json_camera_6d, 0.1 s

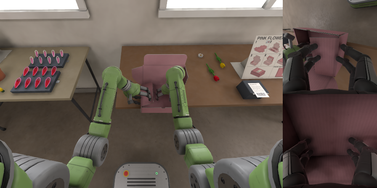R 166 18 828, -1 45 89, -100 -1 0, 99, tips 18 -58 147, 18 57 147, -18 58 147, -18 -58 147. L 11 28 725, 56 44 71, -83 32 46, 59, tips 19 35 147, 18 -40 147, -18 -34 147, -18 25 143. Base. Head 0 55. Camera 1468, 0 -57 -82
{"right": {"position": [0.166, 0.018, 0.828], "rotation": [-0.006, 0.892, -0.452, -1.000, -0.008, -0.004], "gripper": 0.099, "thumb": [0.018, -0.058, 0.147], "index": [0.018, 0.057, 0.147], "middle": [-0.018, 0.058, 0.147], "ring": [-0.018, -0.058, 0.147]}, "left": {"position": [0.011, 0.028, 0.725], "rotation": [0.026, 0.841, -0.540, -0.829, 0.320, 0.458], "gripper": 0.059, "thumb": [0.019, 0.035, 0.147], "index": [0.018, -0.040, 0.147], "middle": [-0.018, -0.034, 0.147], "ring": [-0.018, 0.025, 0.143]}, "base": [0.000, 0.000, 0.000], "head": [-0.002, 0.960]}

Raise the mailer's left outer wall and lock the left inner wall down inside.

{"right": {"position": [0.166, 0.026, 0.834], "rotation": [0.000, 0.891, -0.453, -1.000, -0.003, -0.005], "gripper": 0.085, "thumb": [0.019, -0.052, 0.148], "index": [0.018, 0.050, 0.149], "middle": [-0.018, 0.058, 0.147], "ring": [-0.018, -0.058, 0.147]}, "left": {"position": [0.018, 0.038, 0.739], "rotation": [0.018, 0.835, -0.551, -0.937, 0.207, 0.283], "gripper": 0.058, "thumb": [0.019, 0.035, 0.147], "index": [0.018, -0.039, 0.147], "middle": [-0.018, -0.034, 0.147], "ring": [-0.018, 0.048, 0.147]}, "base": [0.000, 0.000, 0.000], "head": [-0.002, 0.960]}
